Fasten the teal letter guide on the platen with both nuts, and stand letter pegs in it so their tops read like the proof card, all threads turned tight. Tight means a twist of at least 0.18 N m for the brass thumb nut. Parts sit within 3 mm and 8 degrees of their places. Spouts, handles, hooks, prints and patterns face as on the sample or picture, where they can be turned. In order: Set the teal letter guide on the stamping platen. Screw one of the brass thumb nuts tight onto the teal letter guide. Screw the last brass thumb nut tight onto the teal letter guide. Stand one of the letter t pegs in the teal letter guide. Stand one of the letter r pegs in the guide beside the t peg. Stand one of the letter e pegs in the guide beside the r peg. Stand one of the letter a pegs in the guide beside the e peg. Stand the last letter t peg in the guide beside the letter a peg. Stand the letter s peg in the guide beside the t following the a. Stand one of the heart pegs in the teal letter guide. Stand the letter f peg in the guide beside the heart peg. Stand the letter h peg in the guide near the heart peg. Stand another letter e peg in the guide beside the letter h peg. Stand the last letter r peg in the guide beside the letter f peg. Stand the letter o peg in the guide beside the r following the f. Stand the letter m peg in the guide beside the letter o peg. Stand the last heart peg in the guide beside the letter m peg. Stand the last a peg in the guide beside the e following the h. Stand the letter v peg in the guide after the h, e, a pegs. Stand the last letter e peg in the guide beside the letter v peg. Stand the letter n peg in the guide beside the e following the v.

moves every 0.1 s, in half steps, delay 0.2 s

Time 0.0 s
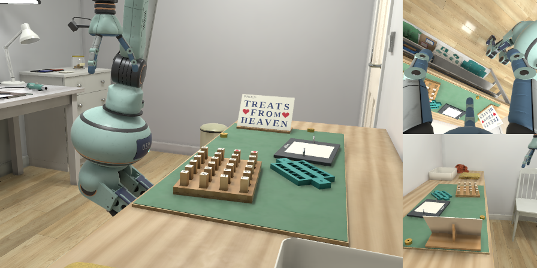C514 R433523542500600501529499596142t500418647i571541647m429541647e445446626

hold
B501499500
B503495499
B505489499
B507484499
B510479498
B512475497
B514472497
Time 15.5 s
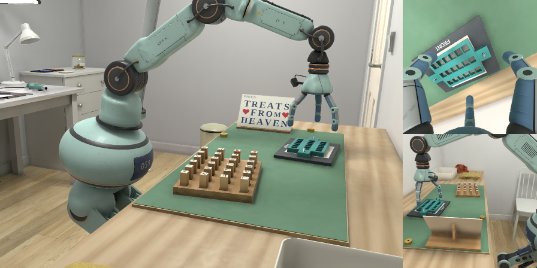C514 R589561544500600499599500510131t500426646i564537647m436537647e509478568

R502494506500494500500t500512500i490494500m511494500
R504488516500484500500
R508490530500468500500t500510500i490494500m510494500
R512494542500452502500t500505500i490494500m510494500
R514498554500438502500t500504500i490494500m511494500
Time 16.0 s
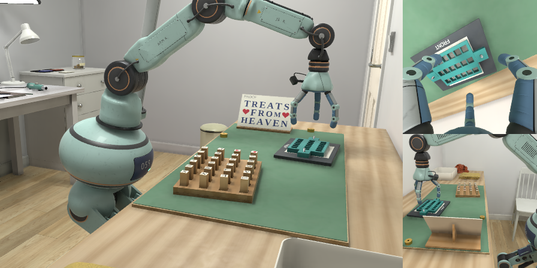C514 R590559546500600499598500519111t500437646i556532647m445532647e509477569

R516500564500430500500t500504500i490494500m510494500
R518500566500428500500t500506500i490494500m510494500
R518500566500426500500t500508500i490494500m510494500
R518502566500426500500t500509500i490494500m510494500
R516500566500426500500t500509500i489494500m511494500
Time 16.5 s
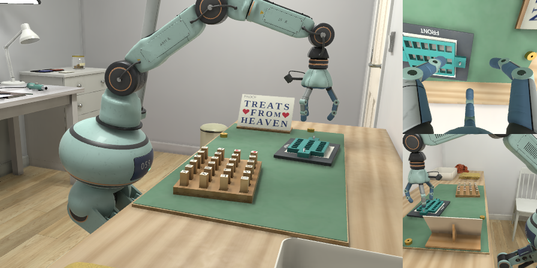C514 R594559562500600499569500573085t500444647i542524647m459523647e510478575

R516500566500426500500t500511500i489494500m511494500
R518500566500426500500t500512500i489494500m511494500
R518500566500426500500t500512500i495497500m505497500
R516500566500424500500t500512500i495497500m505497500
R518498566500424500500t500512500i497498500
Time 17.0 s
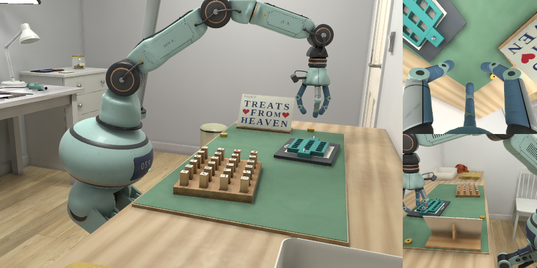C514 R599559580500600500504500600050t500460647i527515647m474515647e513480583

R518500564500428500500t500505499i490495497m510495497
R516502562500430500500t500504500i498499500m501500500
R514502560500432500500t500507498i491495497m508495497
R512508548500446500500t500514495i485492493m514492493
R510516534500460500500t500500501i503502501m496502501
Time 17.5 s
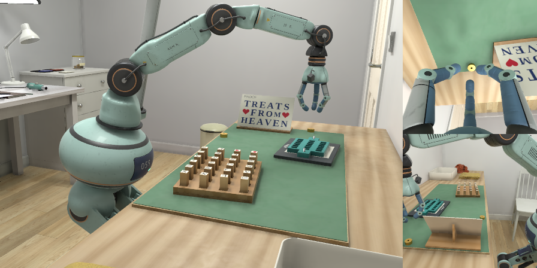C514 R603559598500600500439500579032t500472646i520511646m481511646e517485591

R506530520500476500500t500496502
R502542510500490500500
R500546502
R500544500
R500532500
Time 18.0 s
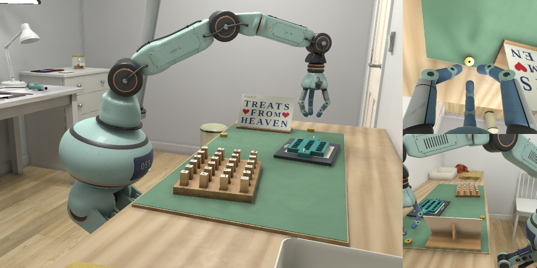C514 R605566605500600500420500560034t500475646i521513646m478513646e520491595

R500520500
hold
hold
R500500500
hold
